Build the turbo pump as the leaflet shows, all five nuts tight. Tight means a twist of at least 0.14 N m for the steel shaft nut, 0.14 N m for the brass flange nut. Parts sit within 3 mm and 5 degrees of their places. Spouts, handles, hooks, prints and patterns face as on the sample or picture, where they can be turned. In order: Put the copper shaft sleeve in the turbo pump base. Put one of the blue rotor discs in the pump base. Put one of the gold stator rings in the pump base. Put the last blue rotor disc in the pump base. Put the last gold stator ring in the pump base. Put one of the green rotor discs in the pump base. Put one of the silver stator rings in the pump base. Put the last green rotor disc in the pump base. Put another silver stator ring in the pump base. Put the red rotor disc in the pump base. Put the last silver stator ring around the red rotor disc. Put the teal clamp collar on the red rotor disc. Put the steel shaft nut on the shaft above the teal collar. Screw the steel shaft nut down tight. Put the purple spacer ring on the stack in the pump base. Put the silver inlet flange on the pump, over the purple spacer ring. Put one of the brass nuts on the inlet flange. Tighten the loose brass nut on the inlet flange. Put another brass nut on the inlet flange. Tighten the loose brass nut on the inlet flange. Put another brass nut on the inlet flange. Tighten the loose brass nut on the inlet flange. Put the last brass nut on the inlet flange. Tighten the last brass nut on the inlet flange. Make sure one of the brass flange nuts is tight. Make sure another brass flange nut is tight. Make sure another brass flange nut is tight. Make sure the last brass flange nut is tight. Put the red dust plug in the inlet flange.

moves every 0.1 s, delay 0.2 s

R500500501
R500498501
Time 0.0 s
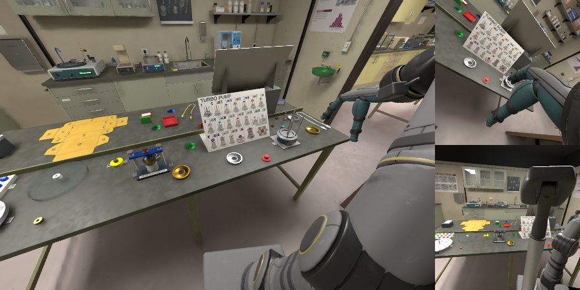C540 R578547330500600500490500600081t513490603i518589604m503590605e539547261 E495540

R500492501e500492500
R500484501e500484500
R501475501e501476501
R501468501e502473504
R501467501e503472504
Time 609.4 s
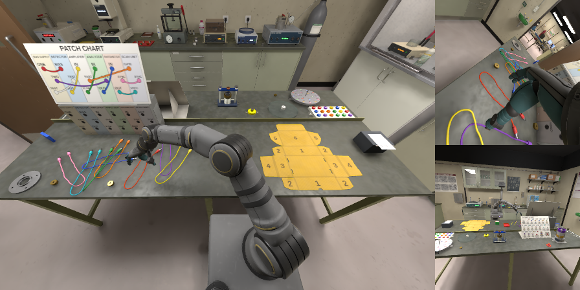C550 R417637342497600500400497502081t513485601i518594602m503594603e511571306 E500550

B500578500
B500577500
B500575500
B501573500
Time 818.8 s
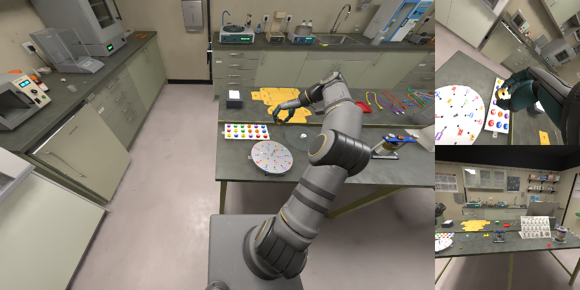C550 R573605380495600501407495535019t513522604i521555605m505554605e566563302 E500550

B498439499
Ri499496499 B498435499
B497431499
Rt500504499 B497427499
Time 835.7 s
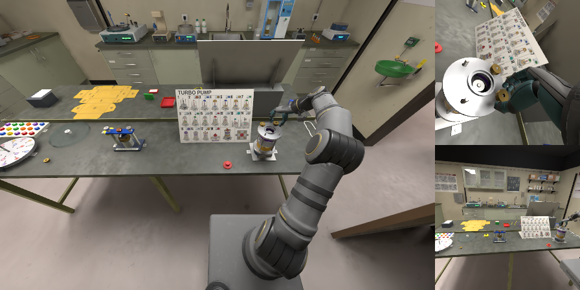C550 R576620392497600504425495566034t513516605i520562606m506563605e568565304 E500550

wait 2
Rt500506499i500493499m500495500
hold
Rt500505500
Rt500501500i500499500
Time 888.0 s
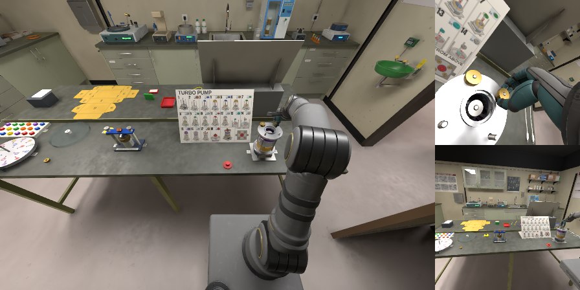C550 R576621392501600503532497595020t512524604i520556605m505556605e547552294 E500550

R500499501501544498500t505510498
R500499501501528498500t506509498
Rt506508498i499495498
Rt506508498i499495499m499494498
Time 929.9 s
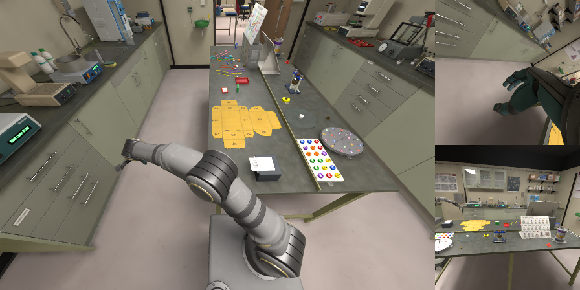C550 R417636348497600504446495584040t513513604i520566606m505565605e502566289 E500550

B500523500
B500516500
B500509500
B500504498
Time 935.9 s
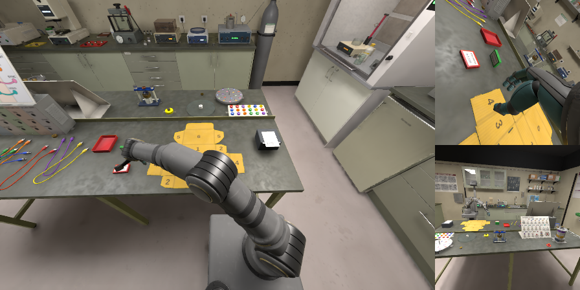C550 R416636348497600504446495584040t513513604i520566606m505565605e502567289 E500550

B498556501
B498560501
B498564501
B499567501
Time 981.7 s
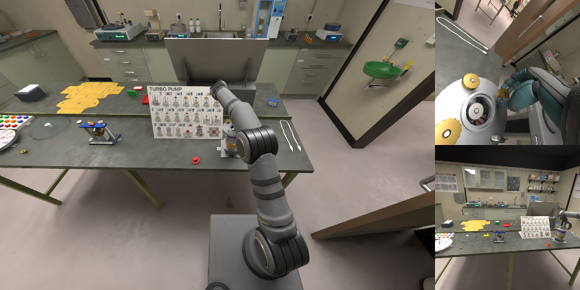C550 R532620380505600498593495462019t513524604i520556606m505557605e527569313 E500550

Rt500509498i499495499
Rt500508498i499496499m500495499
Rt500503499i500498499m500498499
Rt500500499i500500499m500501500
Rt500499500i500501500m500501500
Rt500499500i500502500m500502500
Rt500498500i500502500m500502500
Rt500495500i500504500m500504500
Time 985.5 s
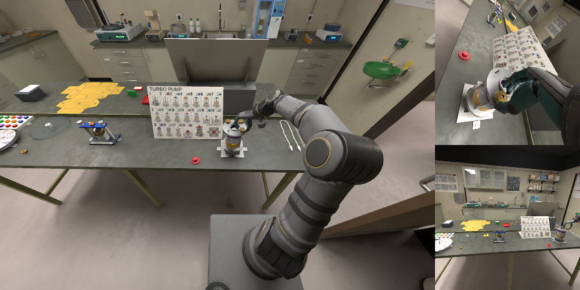C550 R532618380496600503414496550034t513516604i520563605m505563605e558553293 E500550

R502505500499452500500
R501504500499471500500
hold
R501500499
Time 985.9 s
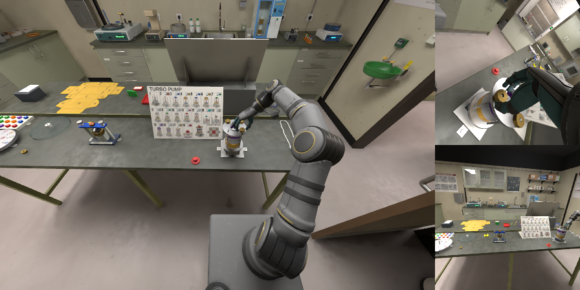C550 R532619380495600500402495480034t513516604i520563605m505563605e562569311 E500550

hold
R500499499500500500500
R500499500t500501500i500499500m500498500
Rt500505500i500496500m500495500
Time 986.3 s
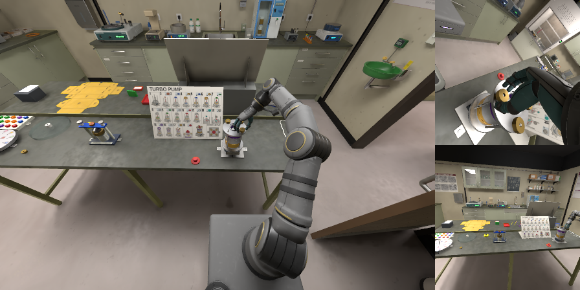C550 R532620380495600498405495469034t513516604i520563605m505563605e561573314 E500550

hold
Ri500496500m500495500
Rt500503500i500496500
Ri500499500m500499500
Rt501508498i499498499m500497498
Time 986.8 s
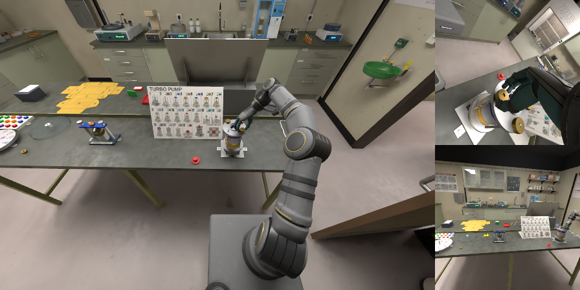C550 R532620380495600498405495469026t513520604i520559605m505558605e561573314 E500550

Rt501514496i499495498m500494497
Rt501516495m500494497
Rt501516496i499494499m500492498
R500499500500502500500
R500499500500504500500
R500500500500507500500
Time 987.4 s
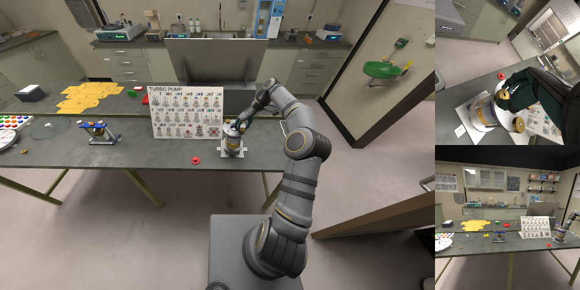C550 R532620380495600498405495469020t513523604i520556604m505556604e561573314 E500550

R500500500500518500500t501511497i500496499m500494498
R500500500500531500500t500509497i500497499m500495498
R499499499500547500500
R499499499500559500500
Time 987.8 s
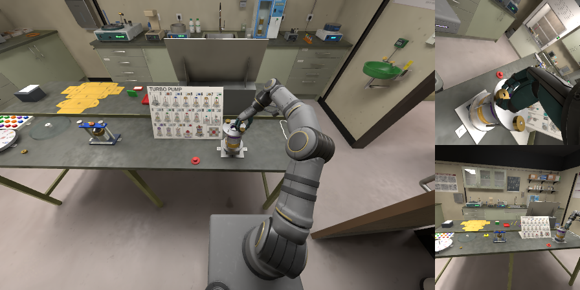C550 R532620380495600498403495476020t513523604i519556605m505555605e562571312 E500550

R500500499500567500500
R500500499500570500500t501512497
R500500499500571500500t502514497i500497500m500494498
R501501499500569499500t502516496i499495499m499493497
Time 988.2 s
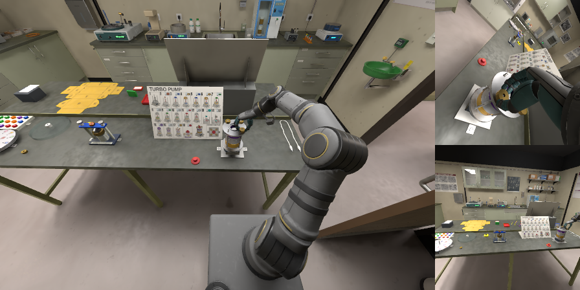C550 R532620380495600501406495535021t512521604i520555604m505555605e561557297 E500550

R500500499500563499500
R500500500501554499500t502516496i499493498m499490497
R500500500501546500500t502515496i499492498e475495487
R499500500501543500500
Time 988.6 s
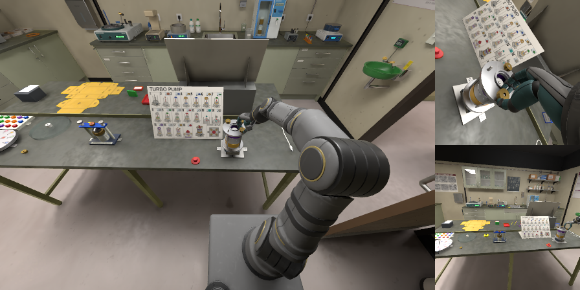C550 R532620380498600503459496591020t513524604i520556605m505557605e548547283 E500550

R499500500500544500500
R500500501500546499500t501512496i499493498m501491497
R500500501500550499500t501510497
R500500501500558498500t500509497m500492497e479510526
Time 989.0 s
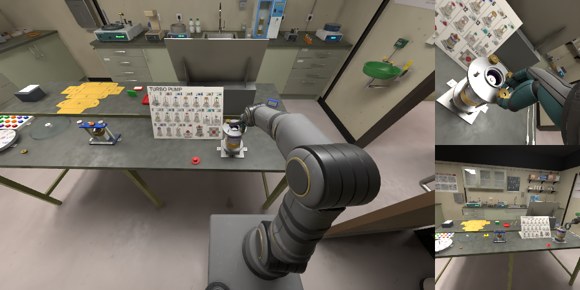C550 R532620380499600504510496599019t513525604i520556605m504557606e541546279 E500550

R500500501500565498500i499494498
R500500501500570498500m499491497
R500500501500572498500t501513497i499493499m500491497
R500500500500572498500t501515496m500490497
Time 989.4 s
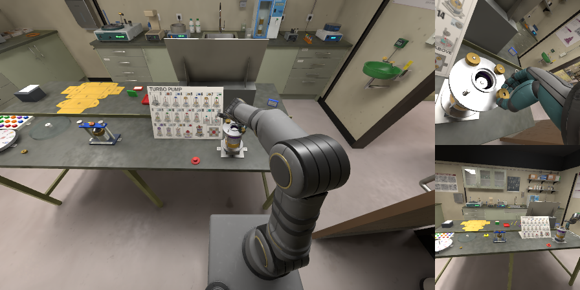C550 R532620380501600503566497575020t513523604i520556605m505556605e536548286 E500550

R500500500499569498500t501516495i499493498
R500500500499561499500t501514496i499494498m500492497
R500500500499548499500t500510498i499496499m500494498
R500500499500529500500t500508498i499497499m500495498
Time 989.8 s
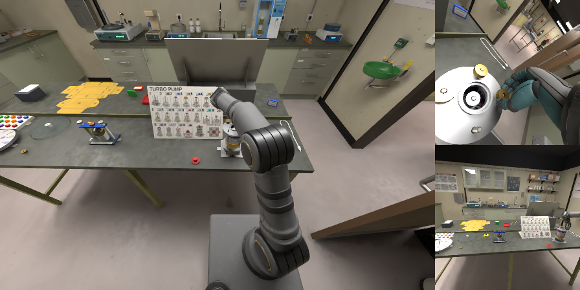C550 R532620380504600501600496503019t513523604i520555605m505555605e527559303 E500550

Rt500507498i499498499
Rt500505499m500496499
Rt499506499m500495499
Rt499511498i499495499m500493498
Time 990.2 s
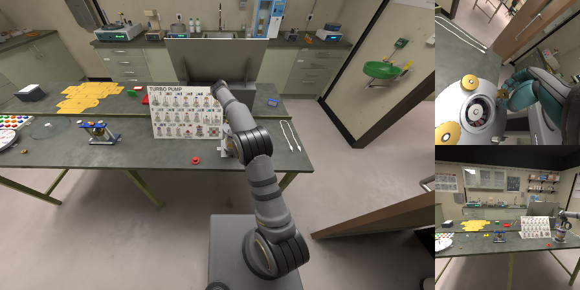C550 R532620380504600498592495461020t513523604i520556605m505556605e524570313 E500550

Rt500512497i499494499
Rt500505499i500498500m500497499
R500500500500497500500t500499500i500501500m500501500
R500499500500495500500t500498500i500502500m500502500
R500498500500492500500t500498500i500502500m500502500
R501497500500482500500t500497500i500502500m500502500
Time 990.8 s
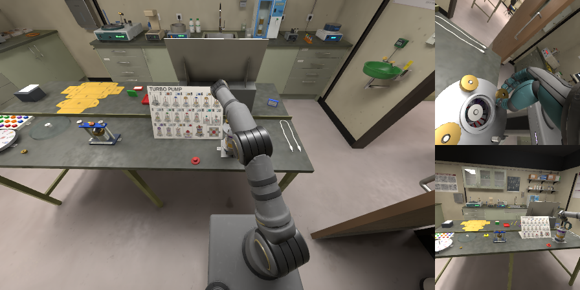C550 R532620380504600498592495461022t514522605i520556605m506556606e524570313 E500550

R501497500500469500500t500495500i500504500m500505500
R501497499500453500500t499496500i500504500
R501498499500441500500
R501498499500433500500
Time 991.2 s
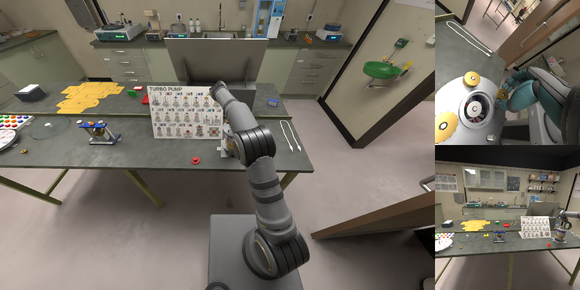C550 R532619380505600499597495477028t514519605i520559605m506560606e525565309 E500550

R501499499500430500500
R500500499500429500500
R500500499500429500500
R500500499500435501500
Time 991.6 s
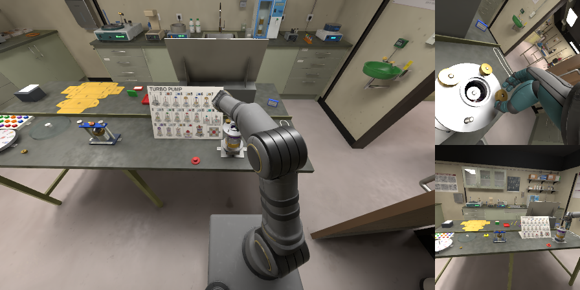C550 R532619381504600502589495546033t513517605i520562605m506563606e531552293 E500550

R501500499500444501500
R501500500501451501500
R502500501501455501500
R502499502501457500500
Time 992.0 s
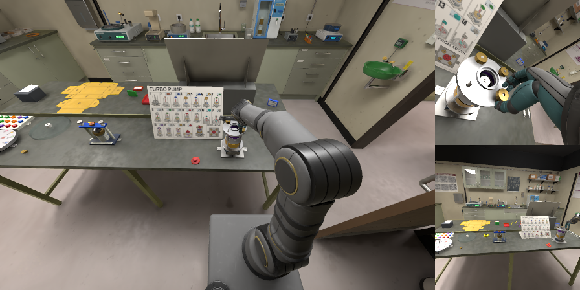C550 R532619380502600503533496594033t513517605i520562605m506563606e539546280 E500550

R503499503501458500500e518502508
R502499502501455500500
R501499502500446501500
R500498502500437501500e537516534
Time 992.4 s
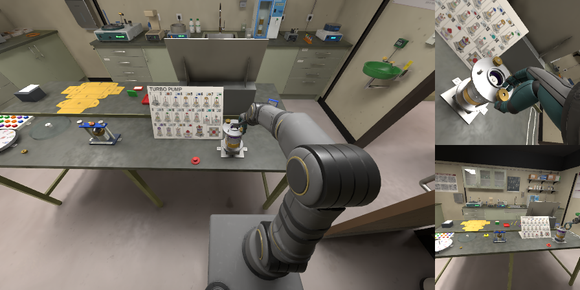C550 R532619380500600504484496599033t513516605i520562605m506563606e542546279 E500550

R499498502501430502500
R501498501501428502500
R501499500500427502500
R502501500500430501500
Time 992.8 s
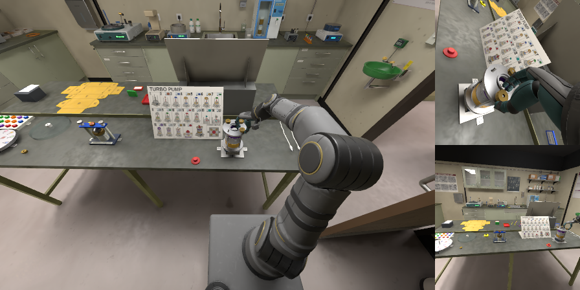C550 R532619380498600503427496568033t513516605i520562605m506563606e553550289 E500550

R501504501499438500500
R502505500499451500500
R501504500499469500500
hold
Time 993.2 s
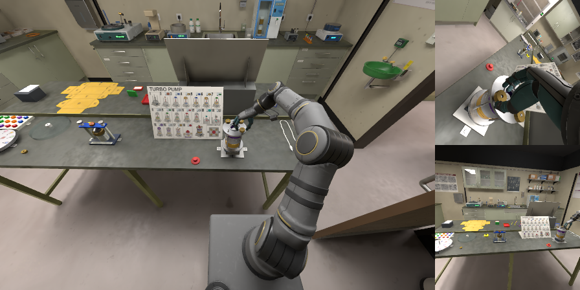C550 R532619380495600500400495495033t513516605i520562605m506563606e561564307 E500550

hold
hold
hold
Rt500505500i500496500m499495499
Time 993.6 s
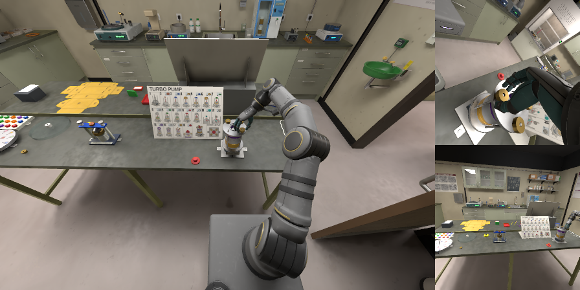C550 R532620380495600498405494468033t513516605i520562605m506563606e560572314 E500550

Rt500506500i500495500m499494499
Rt500506500i500495500m500494500
Rt500502500i500499500m500499500
Rt500506498i500498499m500499499
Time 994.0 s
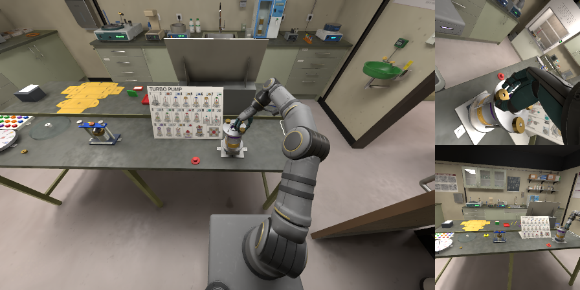C550 R532620380495600498405495469025t513520605i520559605m505558605e560572314 E500550

Rt501513497i499495499m500496498
Rt501517494i499493498m500493497
Rt501516495
Rt501517495i499493498m500492498
R499499500500501500500t501516495
R499499500500503500500
R499499500500505500500
R499499499500511500500
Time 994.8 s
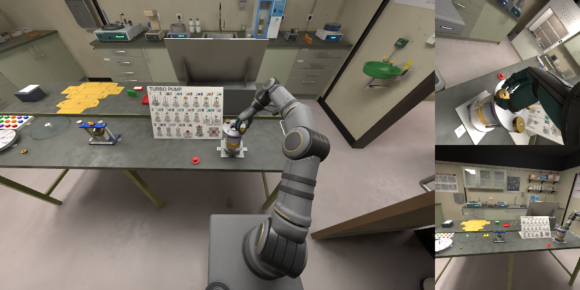C550 R532620380495600498405495469020t513523604i520556605m506556605e560572314 E500550

R499499499500523500500
R499499499500537500500
R499499499500552500500
R499499499500563500500
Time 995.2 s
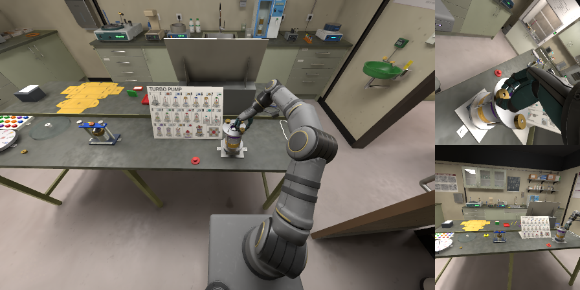C550 R532620380495600499401495484020t513523604i520555605m506556605e561569311 E500550

R499499499500569500500
R500500499500571499500
R500500500500571499500
R500500499500568499500t502516496i499496499m499494498
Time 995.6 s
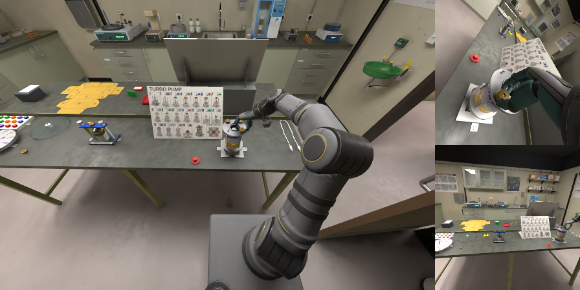C550 R532620380495600502414495551020t513523604i520555604m506555605e558555296 E500550

R500500499501560500500
R500500500501552500500
R500500500501545500500t502514496i499494499m500492497e477496489
R499500500501544500500
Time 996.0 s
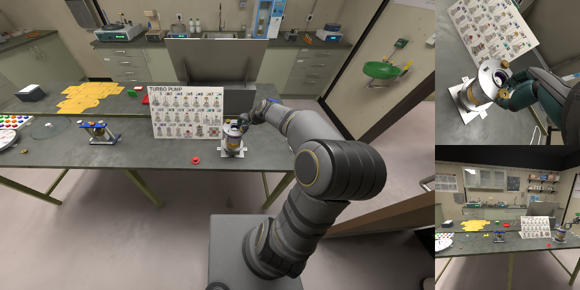C550 R532620380499600504471496596020t513524604i520556605m505557605e547547282 E500550

R499500501501545500500t501513496
R500500501501548500500t501512496m500492497
R501500501501554499500
R501499501501562499500
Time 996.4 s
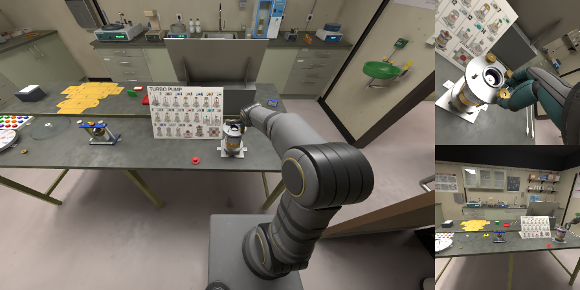C550 R532620380500600504521496598020t513525604i520557605m505557605e540546279 E500550

R501499501500568498500
R501499501500572498500t501514496i499492498e467526547
R501500501500572498500t501515495
R501500501500572499500
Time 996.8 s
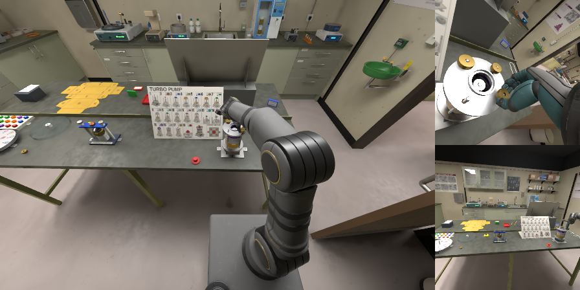C550 R532620380503600503579496562020t514524604i520556605m505557605e534549287 E500550

R501500500500565499500t500515496i500494498
R501500500500557500500t500514496
R500500499500540500500
R500500499500522500500i499495499m499493498
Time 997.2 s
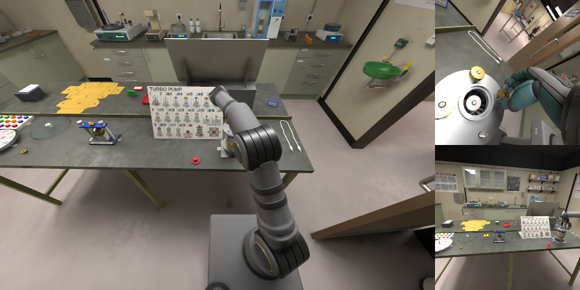C550 R532620380505600500599495487020t513524604i520555605m505556605e524561304 E500550

Rt501514496
hold
R501500499499500500500
hold
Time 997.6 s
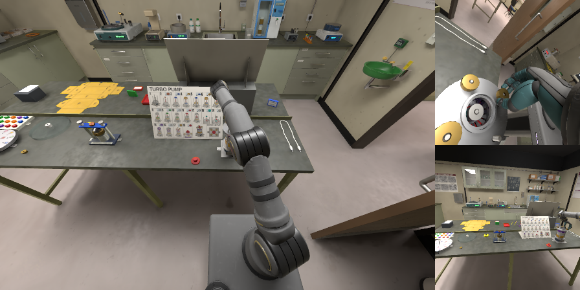C550 R532620380505600499592495461020t513524604i520556605m505556605e523570312 E500550

Rt500512497m500494498
hold
Rt500508498i499497499m500496499
R501499499500498500500t500502500i500499500m500499500
R501499499500497500500t500499500i500501500m500501500
R500498499500494500500t500499500i500502500m500502500
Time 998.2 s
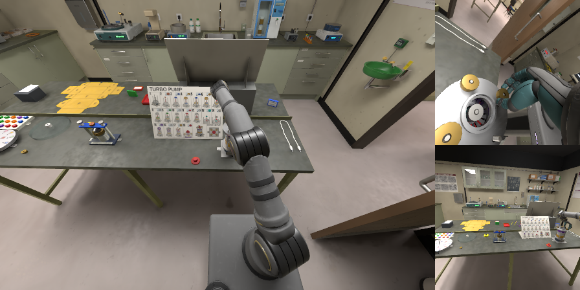C550 R532620380505600498592495460020t514523604i520556605m505556605e523571313 E500550

R500498500500489500500t500499500i500502500m500502500
R500497500500477500500t499498500i500503500m500503500
R501496500500463500500t499495500i500505500m500504500
R501497499500448500500i500504500
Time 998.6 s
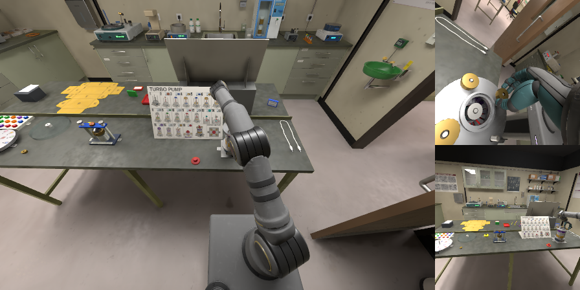C550 R532620380505600498594495466024t514521605i520558605m505558605e523569311 E500550

R501498499500437501500m501502500
R501499499500431501500
R501499499500429501500
R501500499500429500500
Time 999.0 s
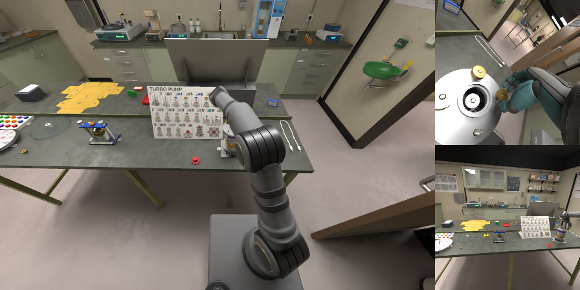C550 R532619380505600501599495515032t513517605i521563605m505562605e525557300 E500550

R500500499500431500500
R500500499501439500500
R501500500501448501500
R502499501501454501500
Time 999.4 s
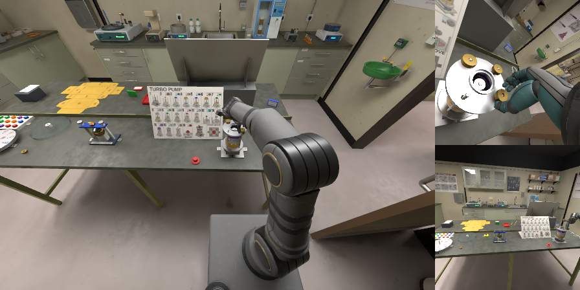C550 R532619380503600503557496582033t513517605i521563605m506562605e535547284 E500550

R502499501500457501500
R502499502500458500500e515501503
R502499502501458500500
R501500502501453500500e524506516
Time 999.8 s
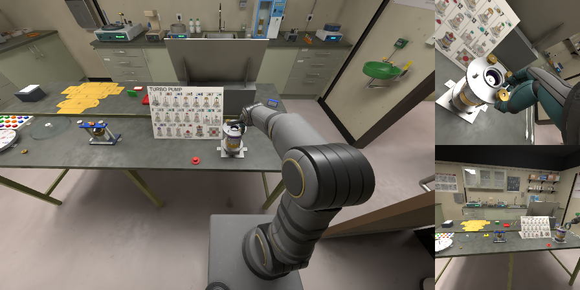C550 R532619380500600504504496600033t513517605i521563605m506562605e540546279 E500550

R500499501500443501500
R500498502500434502500
R500498502500429502500
R501499501501428502500
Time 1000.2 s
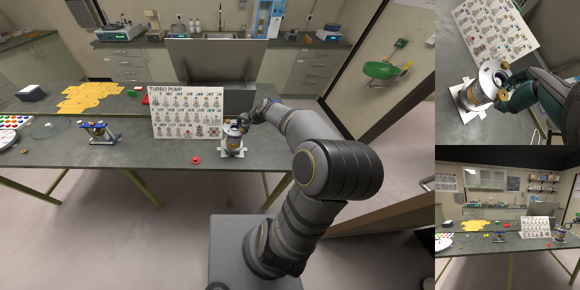C550 R532619380499600503454497588033t513517605i521563605m506562605e547547283 E500550

R501500501501428501500
R502502500500432501500
R502504500500440500500
R502505500499456500500
